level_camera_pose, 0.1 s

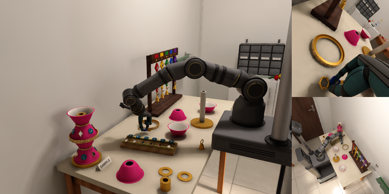R -20 504 1029, -6 100 -2, 77 6 64, 8, tips 13 23 105, 14 51 106, 5 37 57. Base. Camera 537, -1 31 95, 100 3 0
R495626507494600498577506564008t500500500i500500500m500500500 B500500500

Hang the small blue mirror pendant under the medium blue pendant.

R503619518478597494583522552000t501512497i501489496m500500499
